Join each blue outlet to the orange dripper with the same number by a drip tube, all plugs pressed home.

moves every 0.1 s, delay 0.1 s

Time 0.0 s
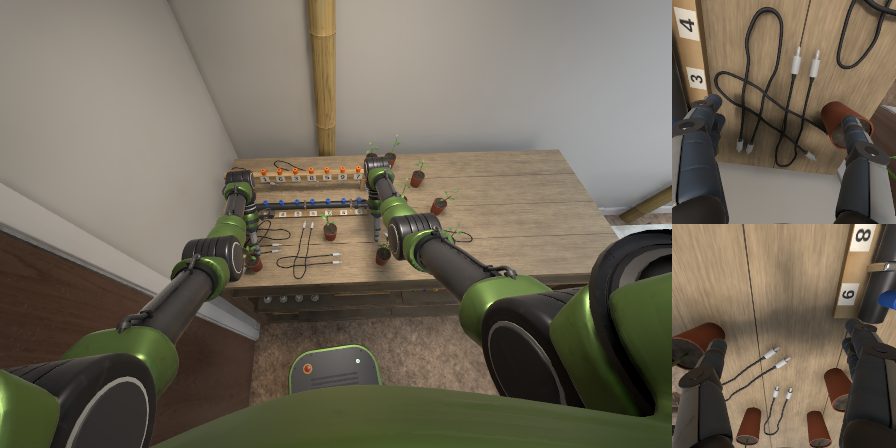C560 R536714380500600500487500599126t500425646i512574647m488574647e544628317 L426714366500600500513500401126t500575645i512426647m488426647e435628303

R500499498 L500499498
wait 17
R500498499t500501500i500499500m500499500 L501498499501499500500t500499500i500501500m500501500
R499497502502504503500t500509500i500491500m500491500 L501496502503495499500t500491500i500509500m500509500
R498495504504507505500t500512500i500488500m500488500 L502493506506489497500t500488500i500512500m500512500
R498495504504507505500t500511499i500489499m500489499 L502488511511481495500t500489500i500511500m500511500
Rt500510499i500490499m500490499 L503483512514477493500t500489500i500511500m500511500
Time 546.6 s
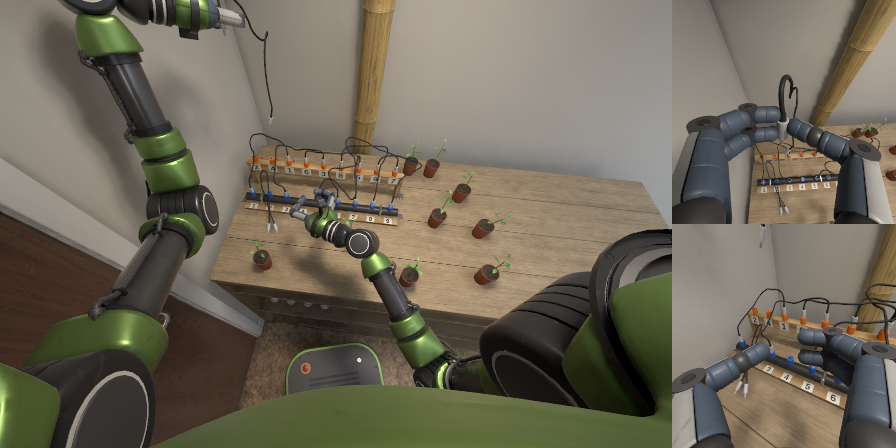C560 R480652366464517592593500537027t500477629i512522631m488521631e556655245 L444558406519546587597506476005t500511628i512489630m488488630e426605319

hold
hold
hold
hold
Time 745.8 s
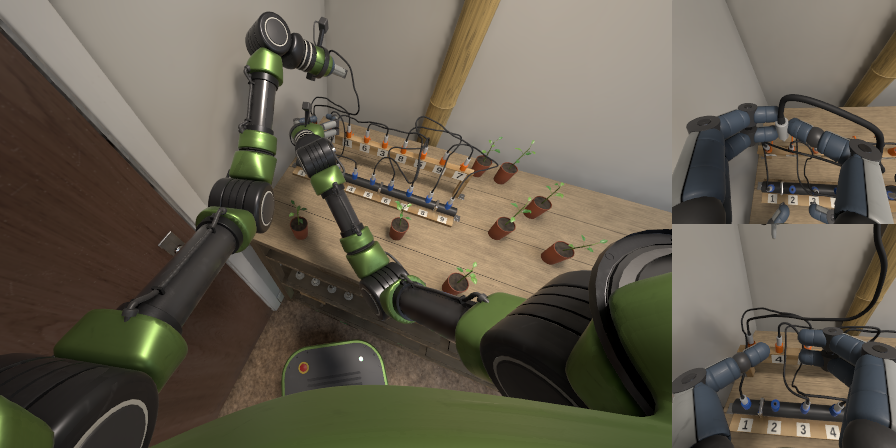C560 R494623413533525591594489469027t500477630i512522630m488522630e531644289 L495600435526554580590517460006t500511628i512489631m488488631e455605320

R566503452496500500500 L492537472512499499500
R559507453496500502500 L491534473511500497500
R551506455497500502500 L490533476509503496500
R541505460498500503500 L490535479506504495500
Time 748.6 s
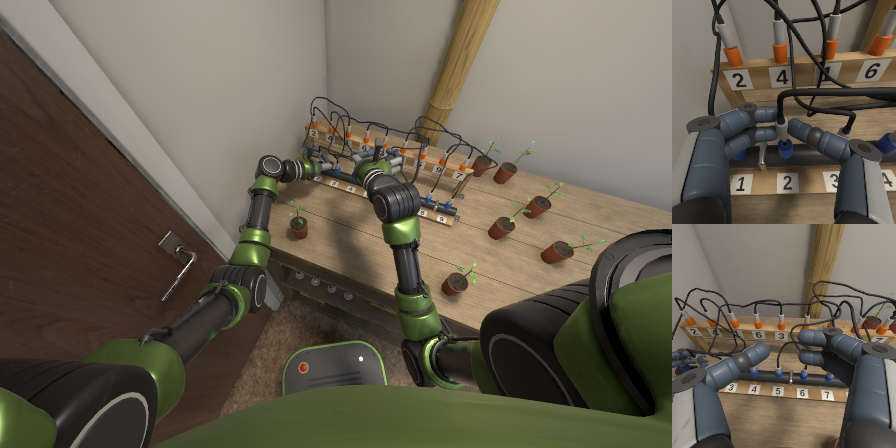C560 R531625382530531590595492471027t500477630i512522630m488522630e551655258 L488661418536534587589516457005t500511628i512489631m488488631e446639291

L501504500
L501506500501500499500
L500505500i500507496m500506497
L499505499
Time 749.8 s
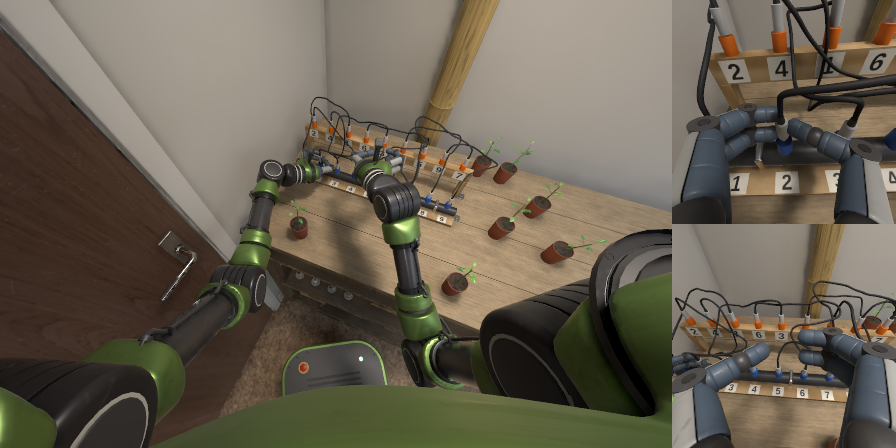C560 R531625382530531590595492471027t500477630i512522630m488522630e551655258 L488665419536532587589515457005t500511628i512489630m488488631e446638291

L501504499t500490494i500509495m500510495
L501507499500499501500t500488492i500511494m500511494
L502513499499499501500t500488492
L503518499
L503520499498500500500m500512494
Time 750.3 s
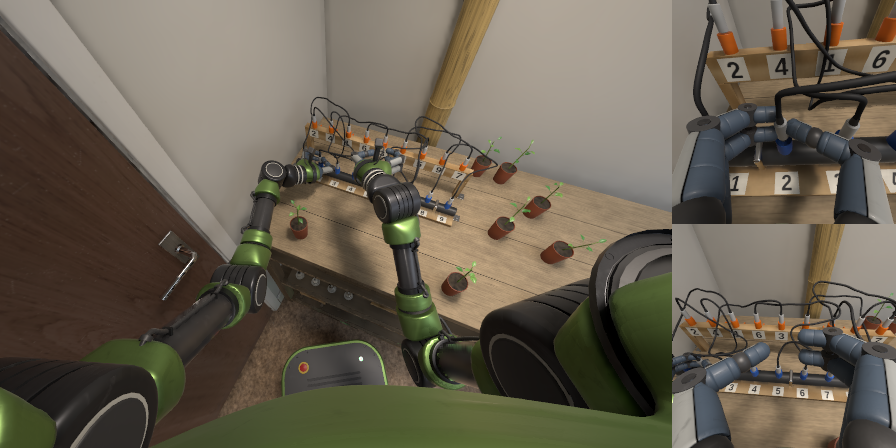C559 R531625382530531590595492471027t500477630i512522630m488522630e551655258 L488666420535532588589516458004t500509627i512489630m488488630e447638292

L503520499497500500500
L502519497
L501519496
L501519496
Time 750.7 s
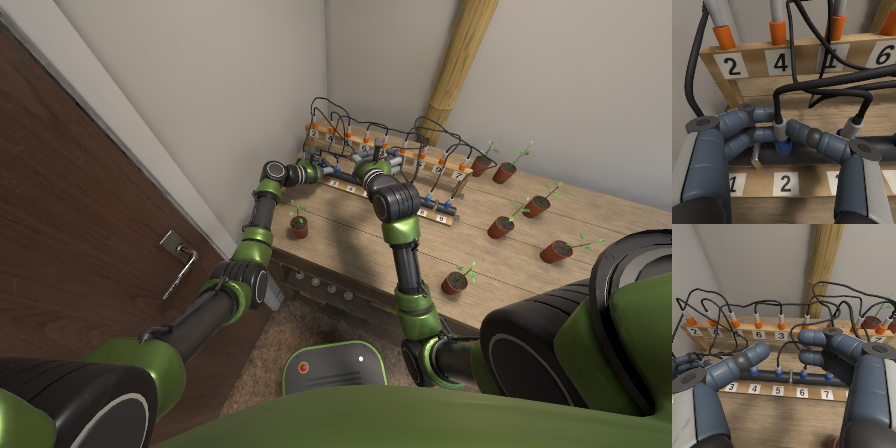C559 R531625383530531590595492471027t500477630i512522630m488522630e551655259 L488668421535534587589516458004t500508625i512488631m488487631e447637294

hold
L501515497
L501515497
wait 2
L499510496500500499500
L498504496
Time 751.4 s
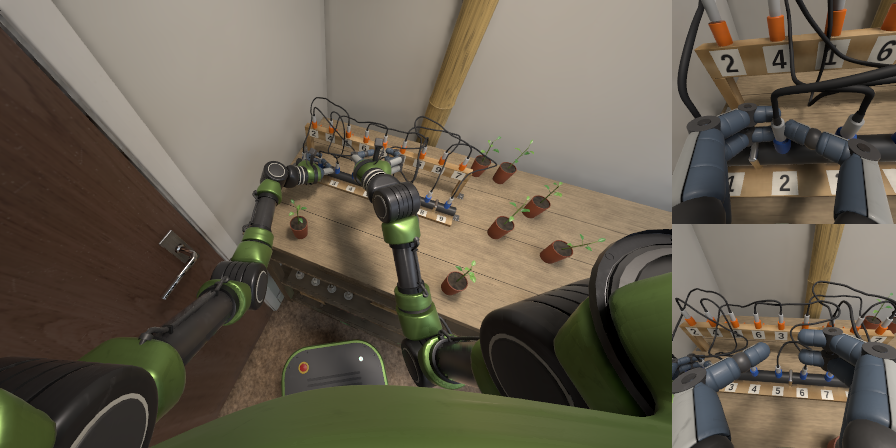C559 R531625382530531590595492471027t500477630i512522630m488522630e551655259 L489668421535534587589516458003t500507624i512488631m488486630e447637294

L497500496501500499500
L497496497
hold
L498496497
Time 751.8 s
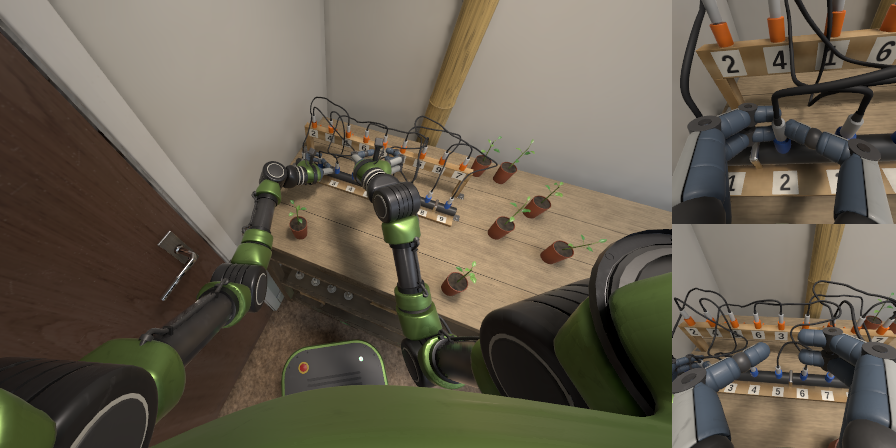C560 R531625382530531590595492471027t500477630i512522630m488522630e550655258 L488668419535534587589517458003t500508625i512489631m488487631e447638292

hold
L498497497501500499500
hold
L498497498
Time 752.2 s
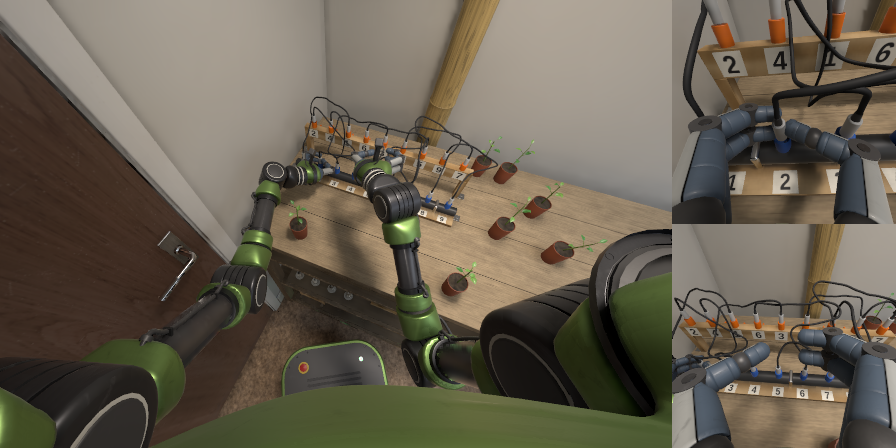C560 R531625381530531590595492471027t500477630i512522630m488522630e551655257 L488668419535533588589516458003t500508625i512489632m488487632e447638291

Lt500493496i500508495m500510495
Lt500497498i500503498m500504498
Lt500501500i500499500m500499500
Lt500502500i500498500m500498500
Lt500503500i500497499m500497500
Lt500503500i500496499m500496500
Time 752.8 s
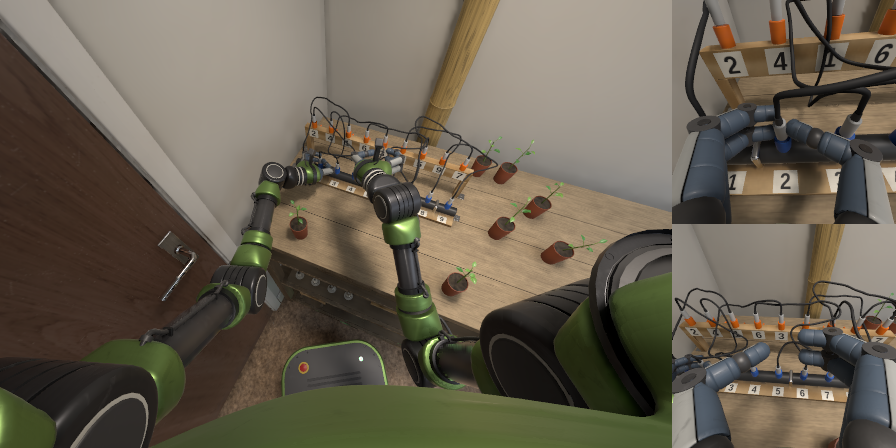C560 R531625381530531590595492471027t500477630i512522630m488522630e551655257 L488667419535533588589516458007t500510626i512487633m488485632e447639291

Lt500511502i500490499m500493499
Lt500511503i500492499m500495499
Lt500507502i500495499
Lt500503501
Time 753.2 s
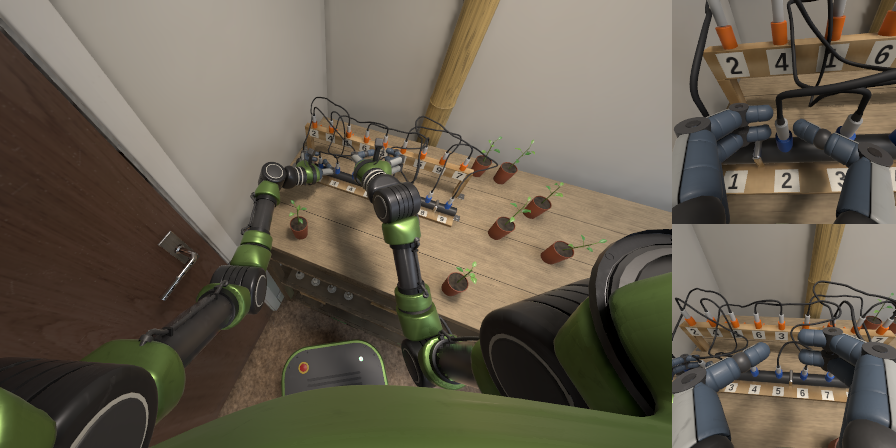C560 R531625382530531590595492471027t500477630i512522630m488522630e551655258 L488667419535533588589516458023t500520628i512480631m488479631e447639291

Lt500501501
hold
L500499498
L498498494
L496496489
L493492483
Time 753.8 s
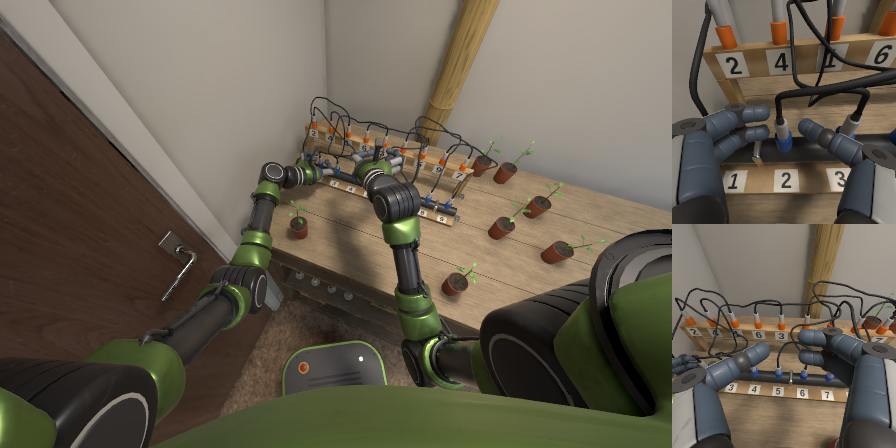C560 R531625382530531590595492471027t500477630i512522630m488522630e551655258 L488667418535533588589516458027t500523629i512478631m488478631e446639290

L491489479
L490484476
L490478475
L492470476
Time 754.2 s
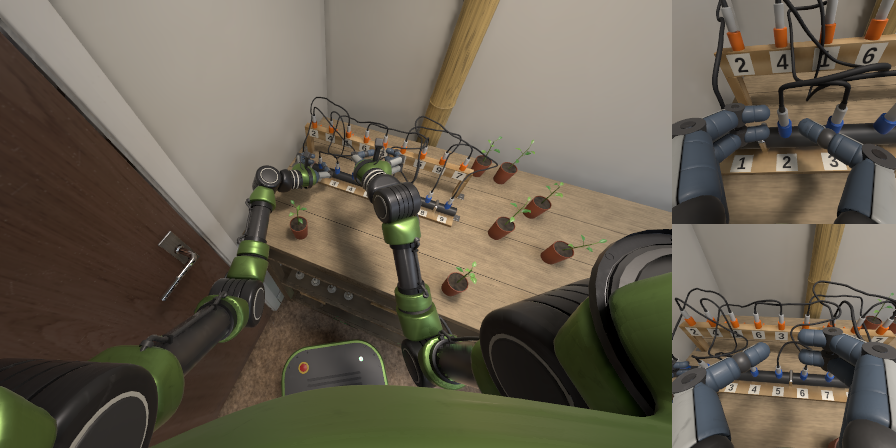C560 R531625382530531590595492471027t500477630i512522630m488522630e551655258 L485664412535533588589516458027t500523629i512478631m488478631e445643284

R501500498500501500500 L495463477501502499500
R508501492500506501500 L504457477503507498500
R517502483500511501500 L514453474505513498500
R526502473501517502500 L525450467507517497500
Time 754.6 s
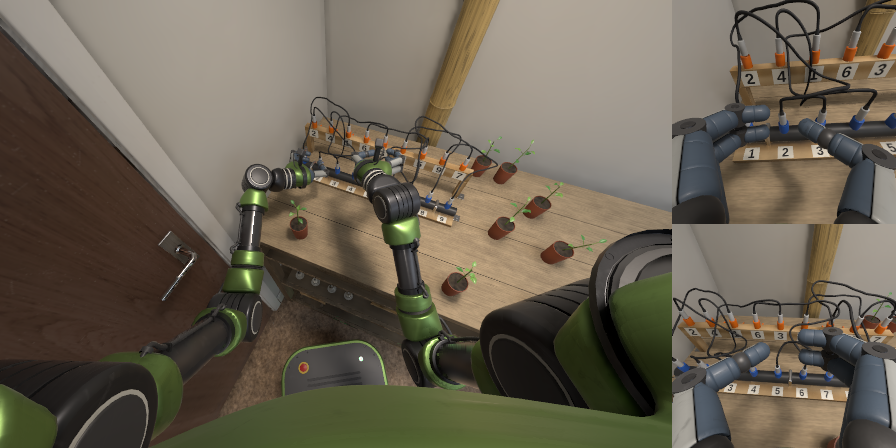C560 R531625381532532589595492469027t500477630i512522630m488522630e551655257 L483652404538531587588516456027t500523629i512478631m488478631e444646278

R532501466502521503500 L533450460507516497500
R537502461502523503500 L541460455505510496500
R540503459502524502500 L547473453501503495500
R538503461502523501500 L549491456496500495500
